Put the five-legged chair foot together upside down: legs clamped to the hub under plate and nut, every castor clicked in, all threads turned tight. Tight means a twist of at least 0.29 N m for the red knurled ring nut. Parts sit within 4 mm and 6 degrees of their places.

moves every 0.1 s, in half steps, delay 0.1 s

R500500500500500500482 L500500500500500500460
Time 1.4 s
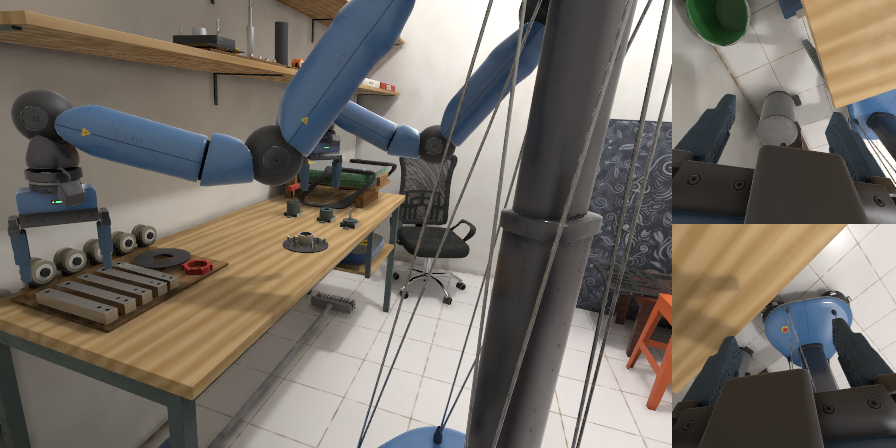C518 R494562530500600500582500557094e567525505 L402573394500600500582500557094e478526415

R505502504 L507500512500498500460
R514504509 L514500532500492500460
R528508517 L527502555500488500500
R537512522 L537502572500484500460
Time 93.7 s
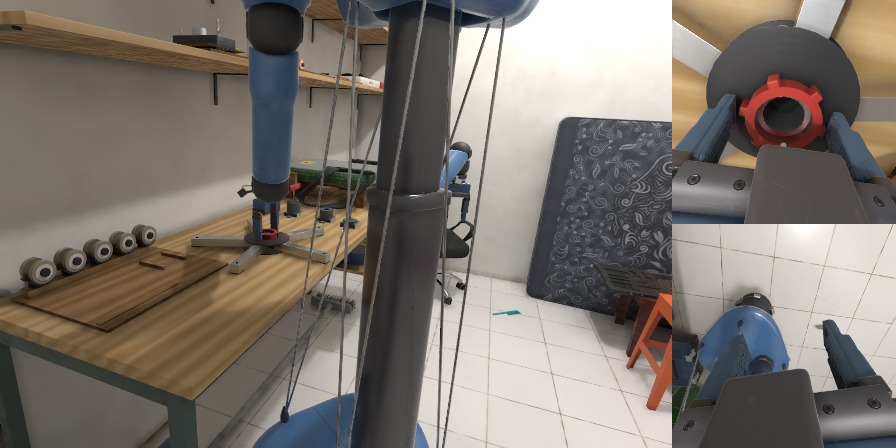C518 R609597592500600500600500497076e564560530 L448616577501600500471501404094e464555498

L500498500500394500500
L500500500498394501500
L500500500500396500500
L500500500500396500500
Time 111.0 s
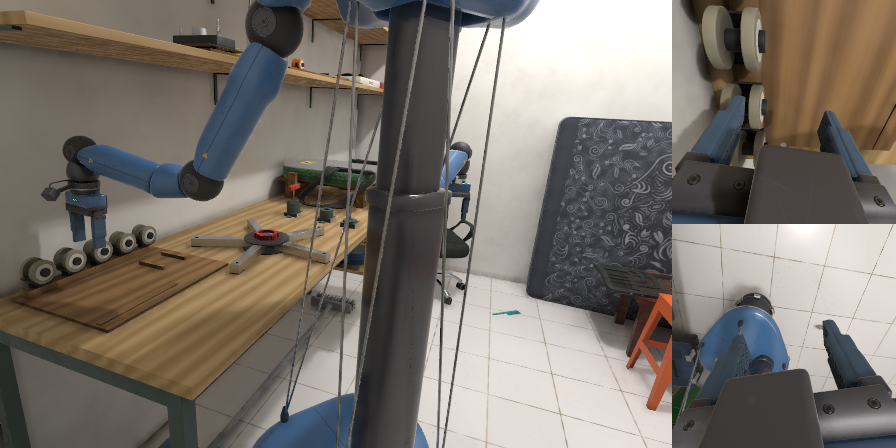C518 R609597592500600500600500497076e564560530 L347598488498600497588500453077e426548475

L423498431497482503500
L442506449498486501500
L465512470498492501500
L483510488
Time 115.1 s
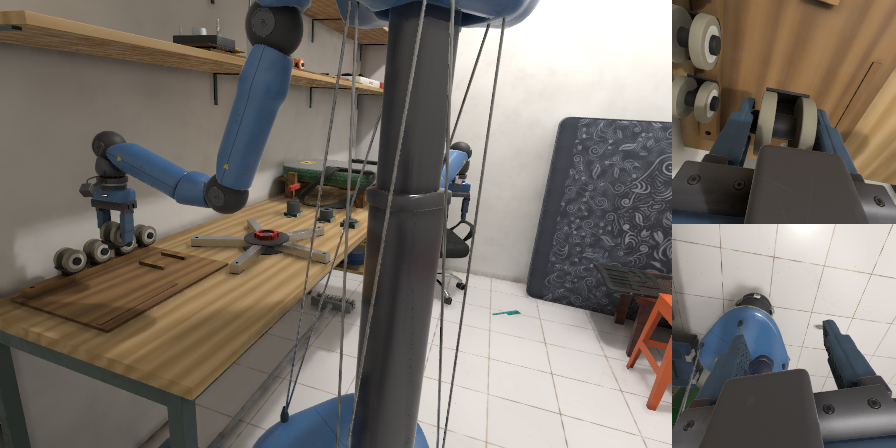C518 R609597592500600500600500497076e564560530 L373595494498600497596500471058e451558473

L617512557502494499500
L617512557503494497500
L614514557503496497500
L614514557502496499500
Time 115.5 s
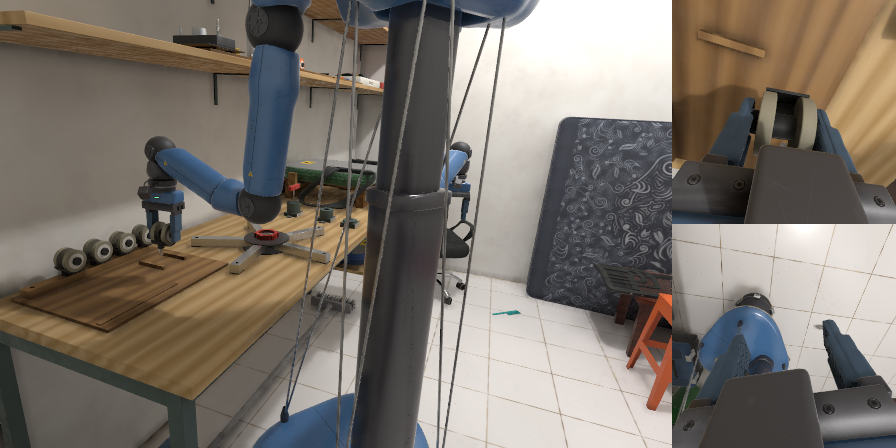C518 R609597592500600500600500497076e564560530 L395597505499600498597501475058e464560470

L615514558502496499500
L614514557503496497500
L608514553503496497500
L599514548503496497500
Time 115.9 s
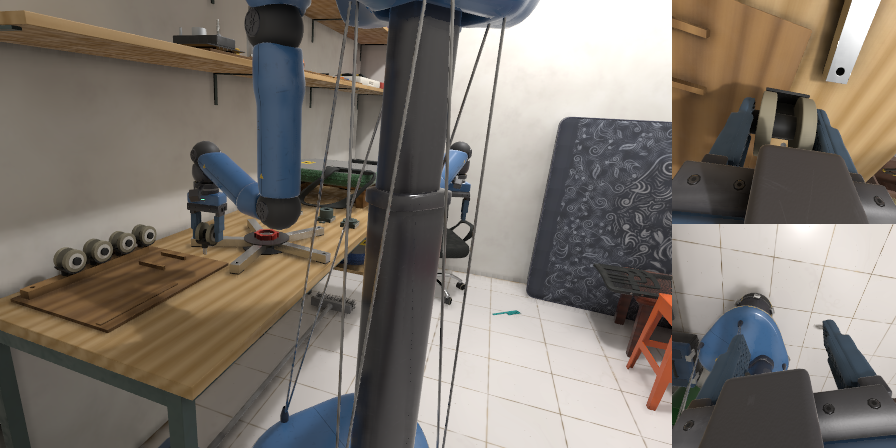C518 R609597592500600500600500497076e564560530 L420600517499600498597501477058e475560462

L572518537503496497500
L543522524
L522516511
hold
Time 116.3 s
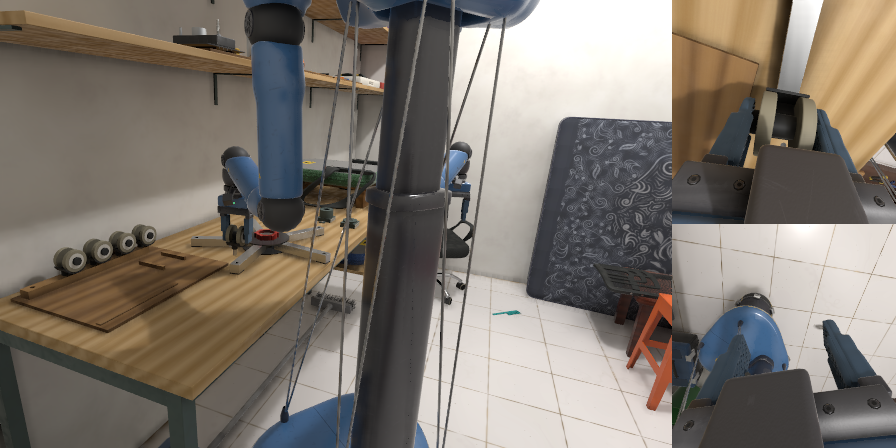C518 R609597592500600500600500497076e564560530 L436604525500600500598500480058e476560457

hold
hold
L499502498
L499506496
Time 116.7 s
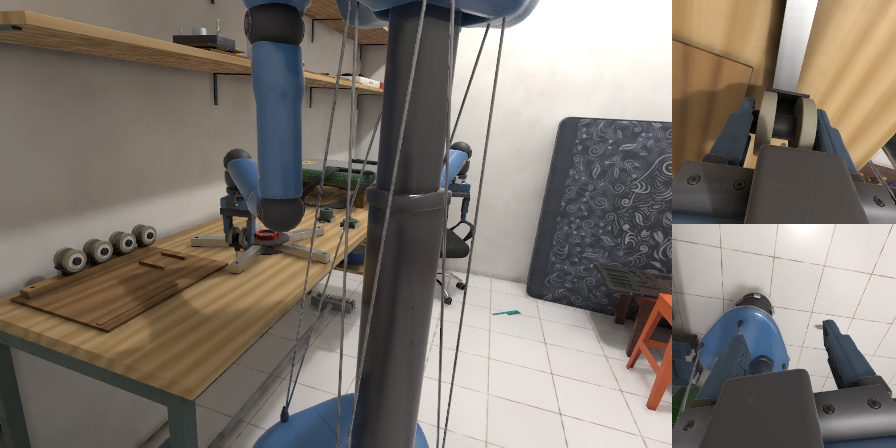C518 R609597592500600500600500497076e564560530 L437605525500600500598500480058e476560457

L501508494
L499508496500498500500
L498508494
L499508496
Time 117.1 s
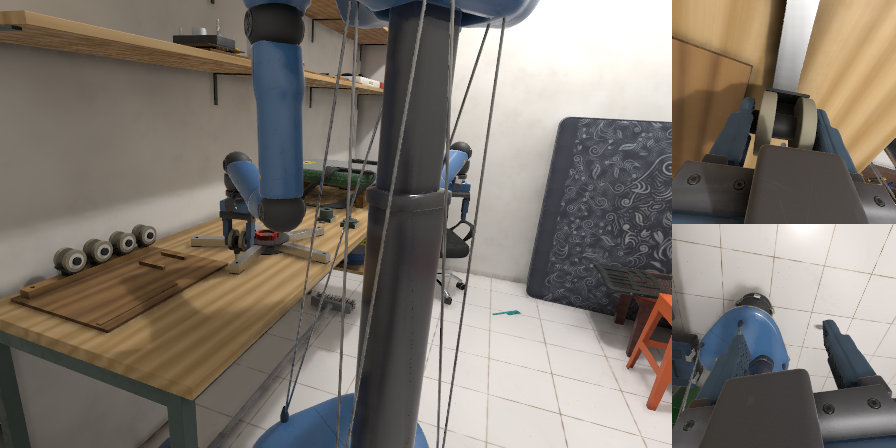C518 R609597592500600500600500497076e564560530 L437607524500600500598500481058e477560456

L500508497
L500510497
L499510498
L500510500
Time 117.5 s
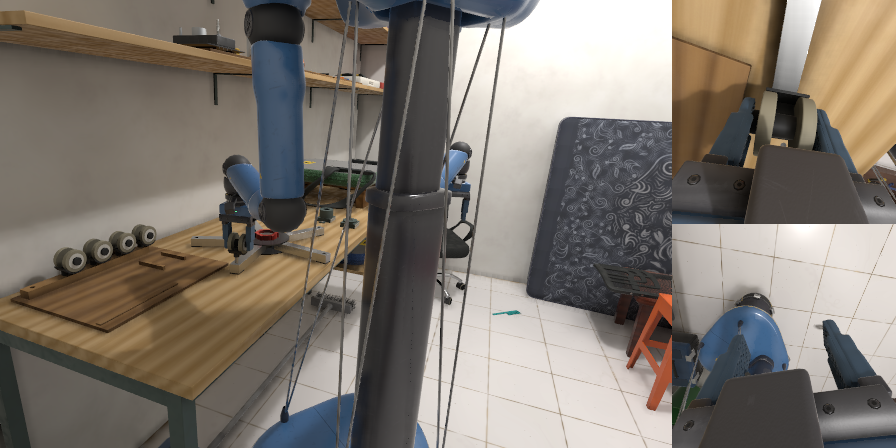C518 R609597592500600500600500497076e564560530 L437609524500600500598499481058e477560455

L500508500
hold
L500500500
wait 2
L500508500
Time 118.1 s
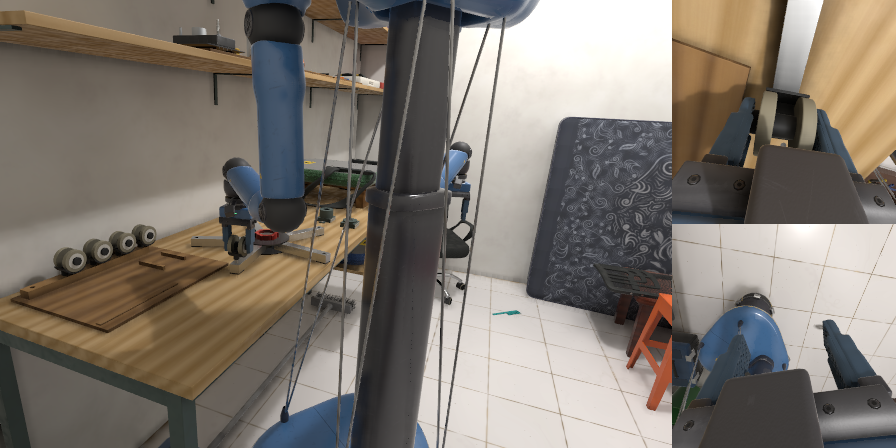C518 R609597592500600500600500497076e564560530 L437611524500600500598500481058e477560455

L500516500
L500518500
L500518500
L500522500
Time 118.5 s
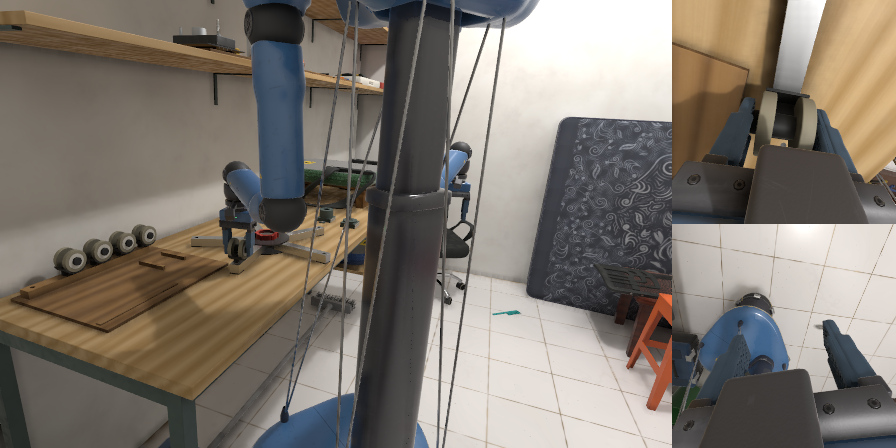C518 R609597592500600500600500497076e564560530 L437613524500600500598499481058e477560455

L500528500
L500528500500500500500
hold
L500520500
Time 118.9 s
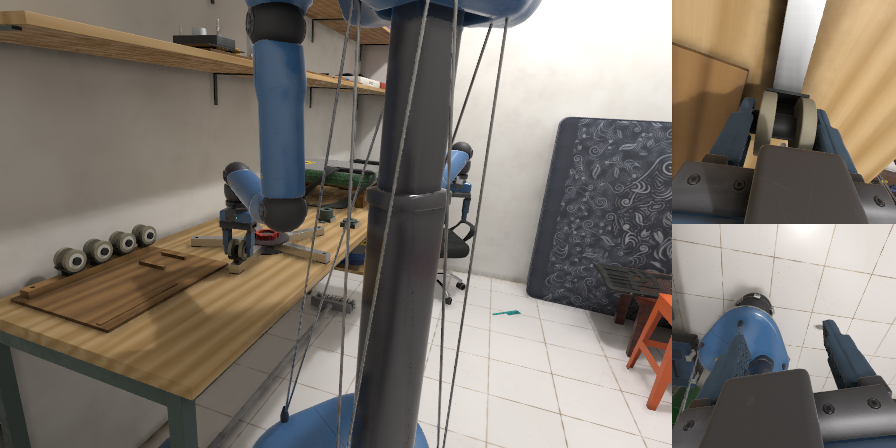C518 R610597591500600500600500497076e564560530 L437614524500600500598500481058e477560456

L500510500
L500502500
L500496500
L500494500
